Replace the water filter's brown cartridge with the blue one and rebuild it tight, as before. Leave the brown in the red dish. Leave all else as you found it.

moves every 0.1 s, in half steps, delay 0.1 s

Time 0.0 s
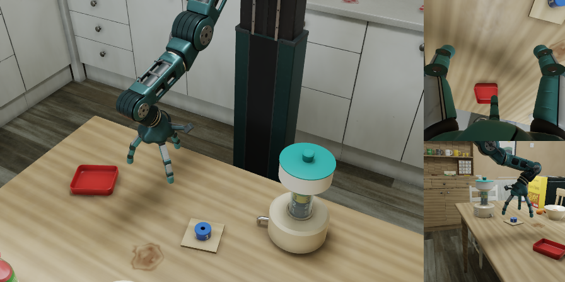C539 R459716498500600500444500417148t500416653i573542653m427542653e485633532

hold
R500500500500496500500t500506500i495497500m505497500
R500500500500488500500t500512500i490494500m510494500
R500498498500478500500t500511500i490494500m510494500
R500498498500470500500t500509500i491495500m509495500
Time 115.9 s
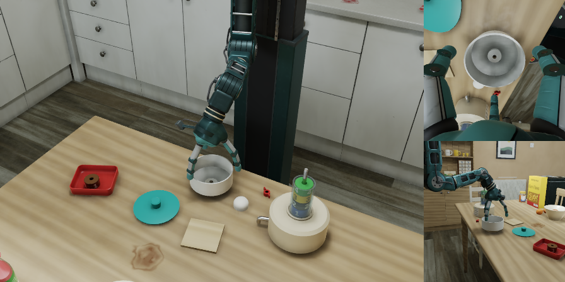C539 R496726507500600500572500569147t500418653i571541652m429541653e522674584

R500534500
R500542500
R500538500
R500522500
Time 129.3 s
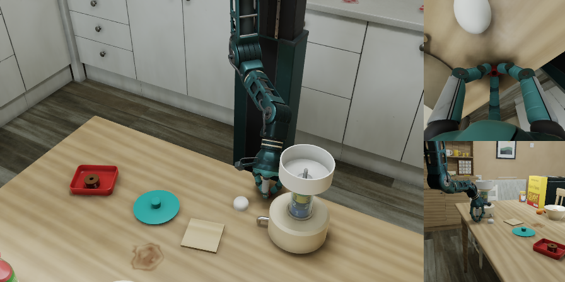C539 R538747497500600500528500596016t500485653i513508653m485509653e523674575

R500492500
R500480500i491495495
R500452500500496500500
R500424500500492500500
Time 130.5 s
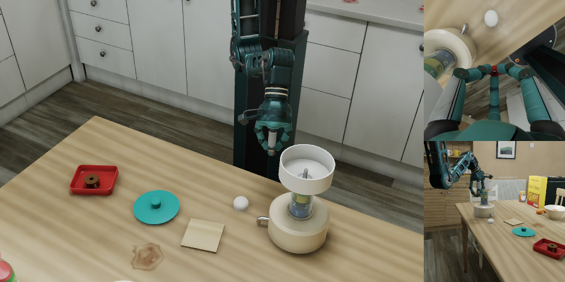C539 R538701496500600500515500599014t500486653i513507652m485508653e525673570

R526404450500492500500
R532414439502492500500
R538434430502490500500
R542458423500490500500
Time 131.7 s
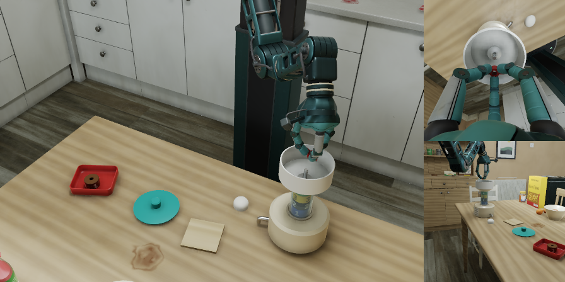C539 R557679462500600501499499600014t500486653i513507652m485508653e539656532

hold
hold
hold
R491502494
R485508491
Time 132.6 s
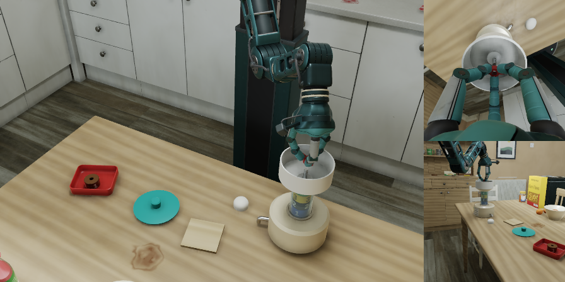C539 R554683461500600500499500600014t500486653i513507652m485508653e537657533

R500516502
hold
R500500500
hold
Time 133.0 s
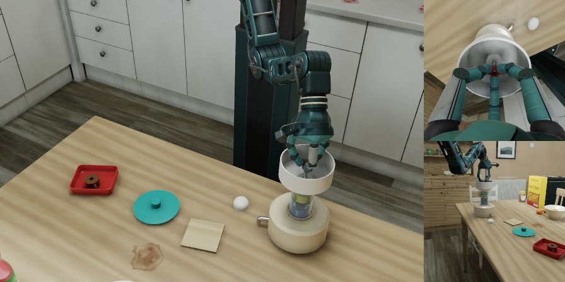C539 R554687461500600500499500600014t500486653i513507652m485508653e536658535

hold
R500504500t500510495i487494493m514491492
R500508500i487494493m514491492
R500510500i487494493m514491492
R500512500i487494492m514491492
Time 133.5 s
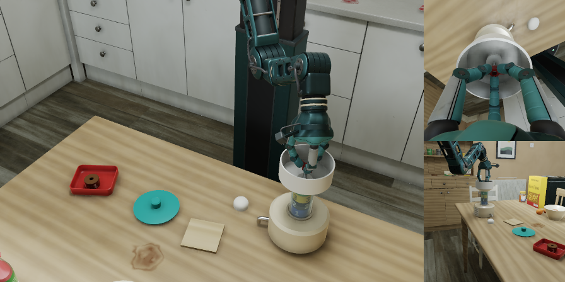C539 R555688461500600500499500600014t500486653i513507652m485508653e536658535

R500512500i487494492m514491492
R500512500i487494493m514491492
R500512500i487494493m514491492
R500512500i487494493m514491492
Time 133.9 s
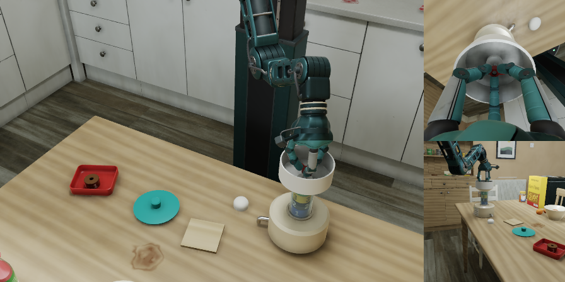C539 R555691461500600500499500600014t500486653i513507652m485508653e536659536

R500510500i487494493m514491492
R500510500i487494493m514491492
R500510500i487494493m514491492
Ri487494493m514491492
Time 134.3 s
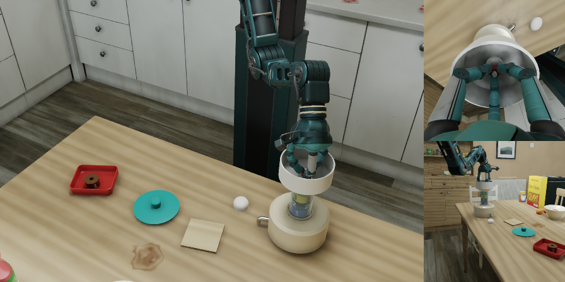C539 R555693460500600500499500600014t500486653i513507652m485508653e536660536

Ri487494493m514491492
Ri487494493m514491492
Ri487494493m514491492
Rt500506497i491496496m509494495
R500498500t500501499i498499499m502499499
R500496500t500499500i501500500m499500500
Rt500499500i501501500m499501500
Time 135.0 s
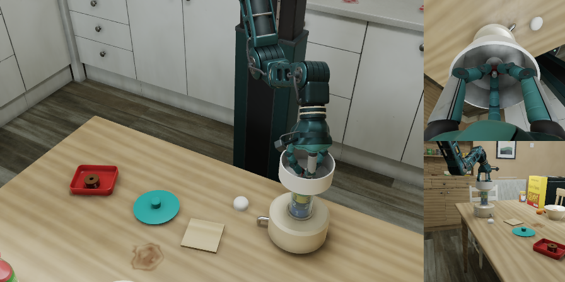C539 R555693461500600500499500600016t500485653i514508652m484509653e536660537

R500492500t500498500i502501500m499501500
R500478500t500498500m498501500
R500464500t500493500i506503500m495503500
R500452500t500488500i510506500m491505499
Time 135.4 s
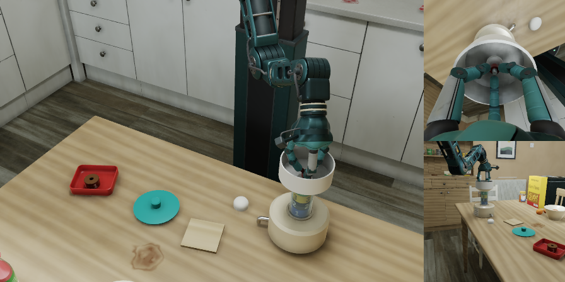C539 R555691460500600500499500600020t500483653i515509653m483510653e536659536

R500448500t500485500i514508500m488507499
R500454500t500483500i516509500m486508500
R500466502t500483500i516509500m484509500
R499482506t500483500i516509500m484509500
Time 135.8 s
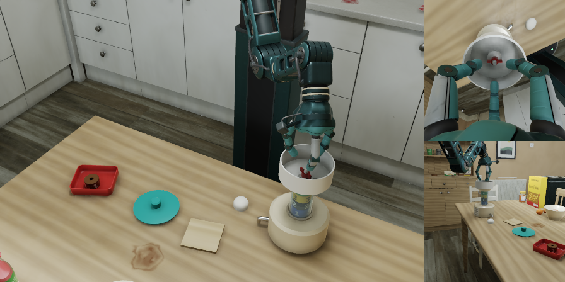C539 R555680461500600500499500600057t500463653i531518653m469518653e537657532

R498494510500502500500t500483500i516509500m484509500
R497500514500504500500t500483500i516509500m484509500
R496500518500504500500t500483500i516509500m484509500
R497500524500504500500t500482499i516509499m484509499
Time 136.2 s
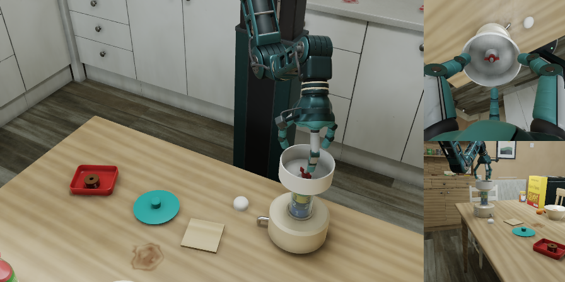C539 R554679463500600500501500600101t500441653i551529653m449530653e537657533

R497502528500506500500t500486499i512507499m488507499
R496502532500506500500
R495500534500508500500
R496500532502508500500
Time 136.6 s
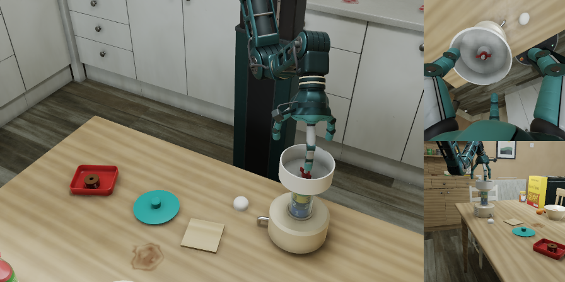C539 R553679469500600499505501600134t500424652i565537652m435538652e537660537

R497500528502506500500
R497500526500504500500t500501500
R498502522500504500500
R497506516
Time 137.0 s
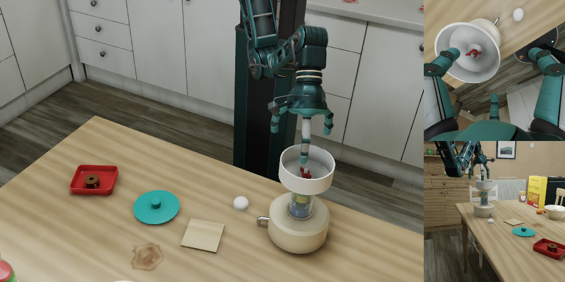C539 R553679475500600499510501600134t500425652i565538652m435538652e537662541

R498508510500502500500
R499508506500502500500
R500508502
hold
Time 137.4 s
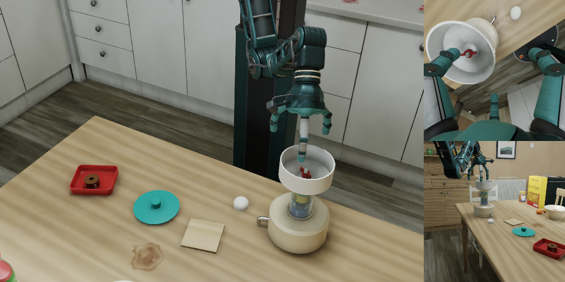C539 R552680477500600500511500599134t500425652i565538652m435538652e536663543

hold
hold
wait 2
R500524500
R500550498
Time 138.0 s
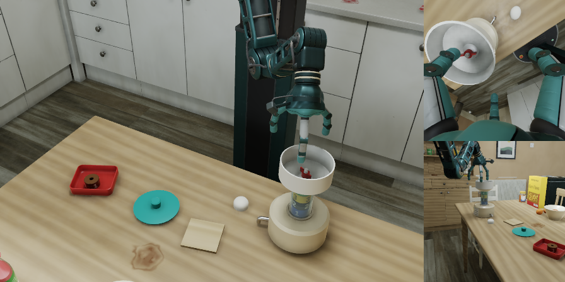C539 R553681477500600500511500599134t500425652i565538652m435538652e536664543

R500558500
R499550504
R498530520
R501510537
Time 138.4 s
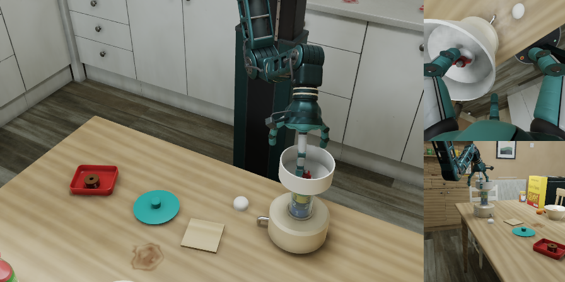C539 R552693478500600500511500599134t500425652i565538652m435538652e534666548

R514500542
R530498533
R543500511
R545500489t500502501
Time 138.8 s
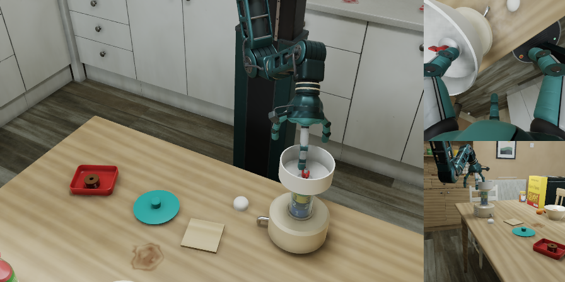C539 R556693485500600500512500599135t500423652i565538652m435538652e534669554

R535500468t500502501
R517500456
R491500455t500498500
R469500463t500496499
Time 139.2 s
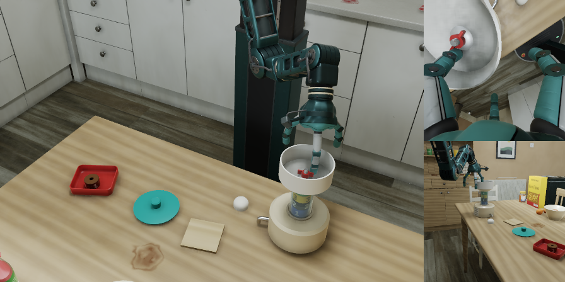C539 R562693479500600500512500599131t500429653i565538652m435538652e538666549

R456500485t500495499
R452500507t500495499
R462500529t500496499
R477502544
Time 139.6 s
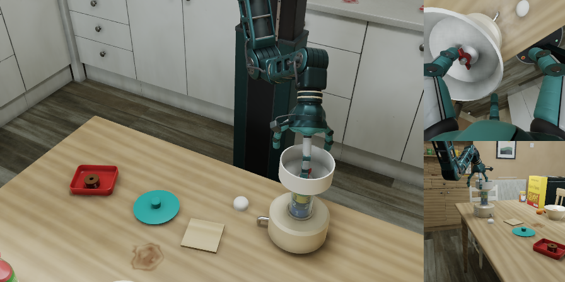C539 R554693476500600500511500599135t500423652i565538652m435538652e535666548

R503502547t500501500
R525500540t500504501
R541500518t500506501
R547500497t500507501
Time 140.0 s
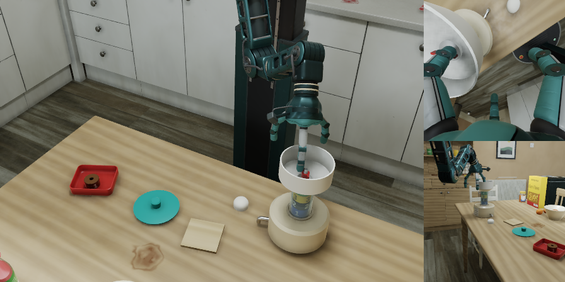C539 R555693485500600500512500599137t500420651i565538652m435538652e534669554

R540500475t500506501
R525500458t500503501
R501500453
R477500461t500497500
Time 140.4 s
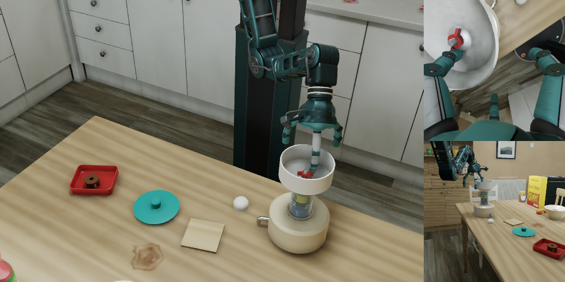C539 R562693480500600500512500599131t500429653i565538652m435538652e538666550

R460500478t500494499
R451500498t500493499
R455502522t500495499
R469502541
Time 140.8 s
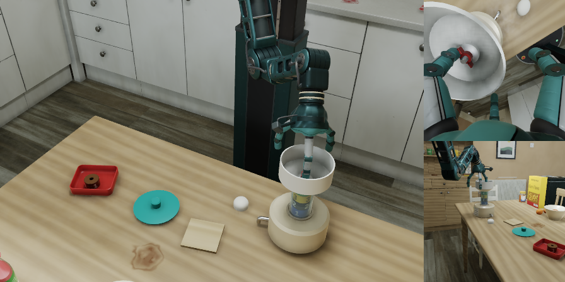C539 R555693476500600500511500599134t500424653i565538652m435538652e535666548

R493500547
R518500544
R538502526t500504501
R546502505t500506501
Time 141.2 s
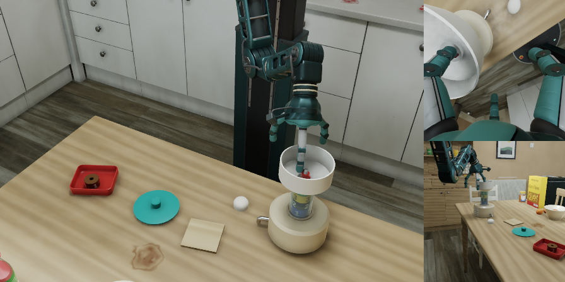C539 R555693484500600499512501599137t500420651i565538652m435538652e533669554

R542500482t500506501
R532500463t500504501
R509500455
R484500456t500498500
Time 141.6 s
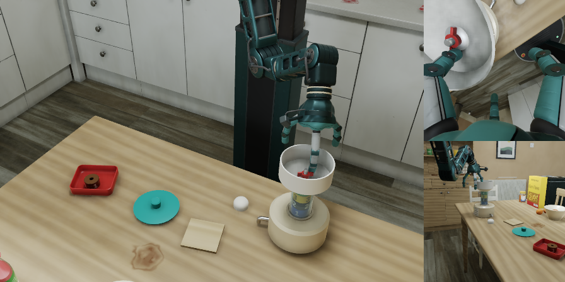C539 R562694480500600500512500599131t500429653i565538652m435538652e537667551

R465500471t500495499
R453500491t500494499
R452500515t500495499
R462502535
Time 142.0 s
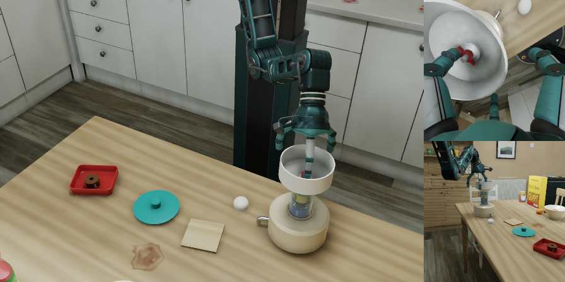C539 R556694475500600500510500599134t500425653i565538652m435538652e536666547

R485502546t500499500
R509500547
R532500533t500504501
R544500513t500506501
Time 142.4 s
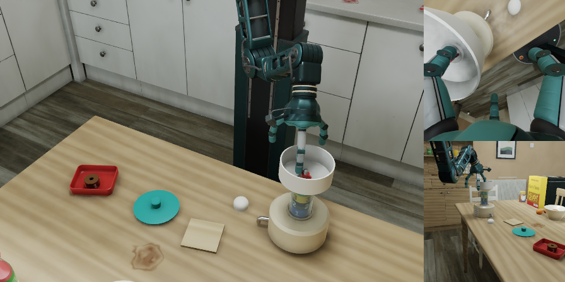C539 R554694484500600499511501599138t500419651i565538652m435538652e533669554

R547502489t500506501
R537502469
R517500456
R491500453
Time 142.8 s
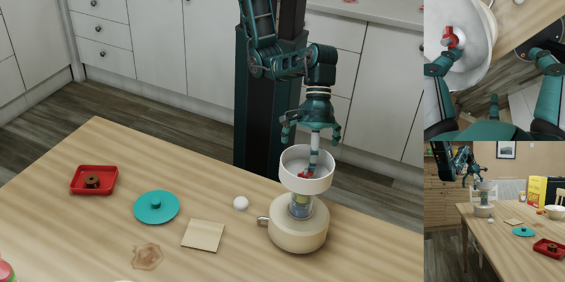C539 R562694481500600500512500599132t500428653i565538652m435538652e537667552

R468500465t500496499
R454500483t500495499
R454500507t500495499
R460500529
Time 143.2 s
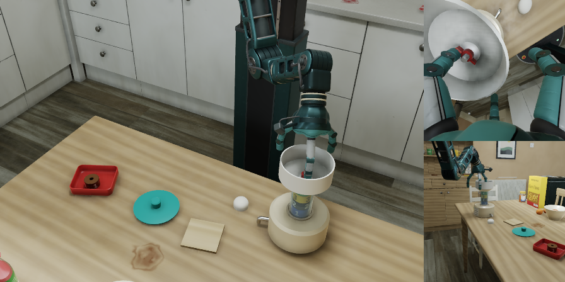C539 R556694475500600500511500599134t500425652i565538652m435538652e536665547

R479500543t500498500
R499502547
R506502532t500503501
Rt500506501
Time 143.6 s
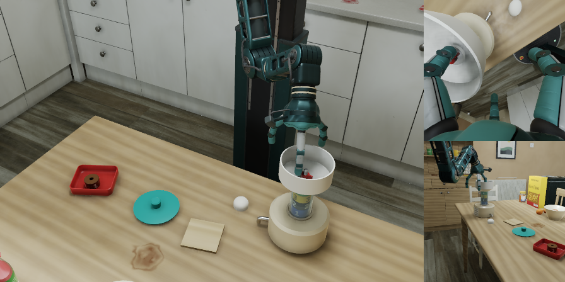C539 R553694483500600499511501599138t500419651i565538652m435538652e533669554

R502500502t500507501
Rt500507502
Rt500507502
R500496502t500503501i497498500m503498500
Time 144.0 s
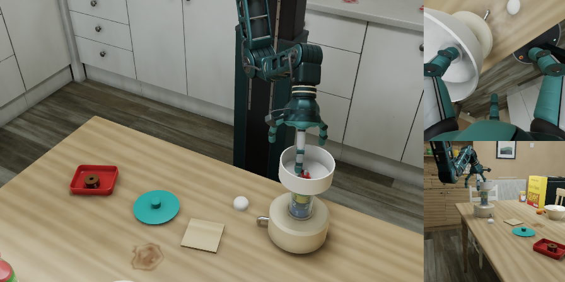C539 R553694483500600500512500599135t500423652i565538652m435538652e533669555

R500484500t500501500i492495500m508495500
R498468498t500499500i489494500m511494500
R495448493t500499500i489494500m511494500
R494436491i489494500m511494500
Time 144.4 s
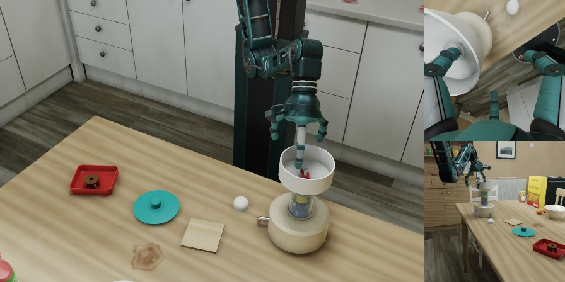C539 R553690483500600500512500599121t500424653i556532652m444533652e533668553

R494440487i489494500m511494500
R498456479t500502500i495497500m505497500
R503476462t500510500i495497500m505497500
R509494443t500507500i498499500m502499500
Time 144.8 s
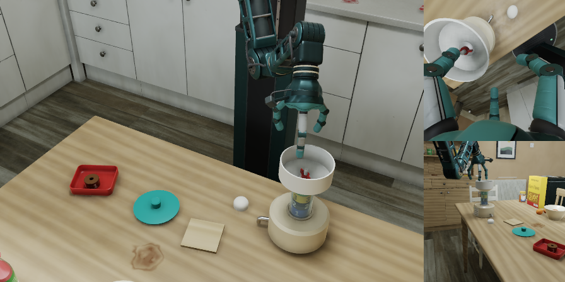C539 R552678479500600500511500599104t500425653i546527652m454527652e536664545

R510502429500498500500t500510500i496498500m504498500
R511504425t500511500
R508502438t500515500
R506502458t500514500
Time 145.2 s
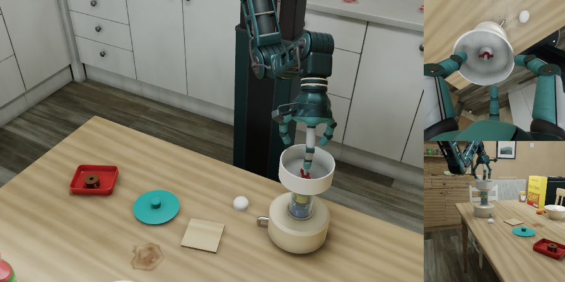C539 R554679465500600501511499599089t500440653i542525652m457525652e538658535

R504500480t500502500i496498500m504498500
Rt500504499i491495499m509495499
Rt500504500i500500501m500500501
Rt500505500i498499500m502499500
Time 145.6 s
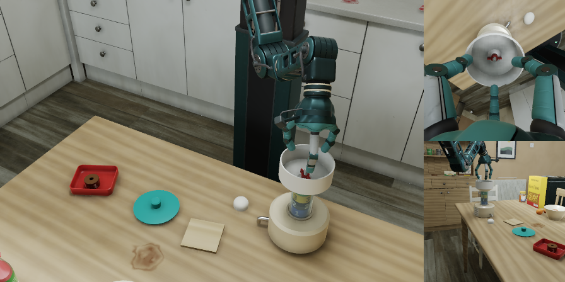C539 R555679461500600500511500599075t500449652i537521652m463522652e539655531

Rt500502500i504503500m496502500
Ri503502500
hold
hold
R498506500t500503500i497498500m502499500
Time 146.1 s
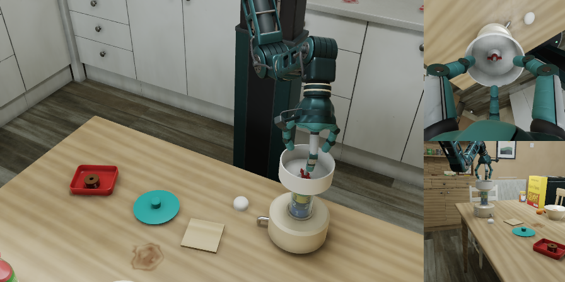C539 R555679461500600500511500599078t500452652i541524652m459524652e539656532

R498512500t500508500i492496500m508496500
R500520500t500512500i490494500m510494500
R500526500500498500500t500512500i490494500m510494500
R500528500t500512500i489494500m510494500
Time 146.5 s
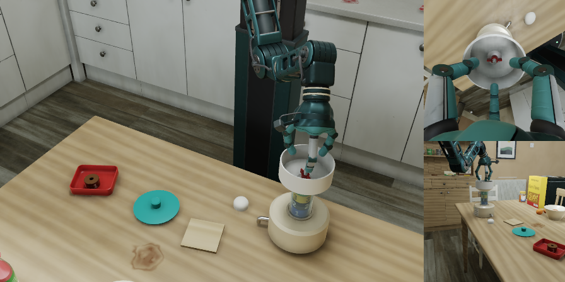C539 R555682461500600500510500599060t500462652i533519653m467519652e538656532

R500530500t500511500i490494500m510494500
R500530500t500503499i496498499m503498499
R500528502500498500500t500506498i492495497m508495497
R500524500t500503500i498499500m503498500
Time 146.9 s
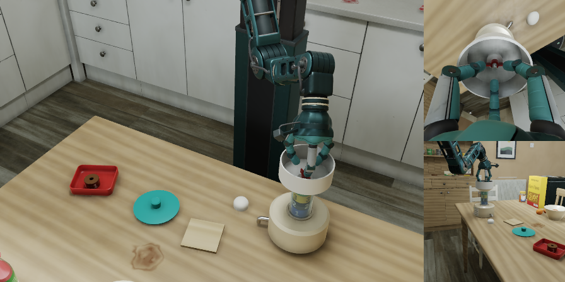C539 R555688461500600500510500600039t500472652i524514652m476514652e537658535

R500520500t500502500i497498500m502499500
R500518500t500504499i494496498m505497499
R500516500t500499500i500500501m499500500
R500514500t500503500i497498499m503498499
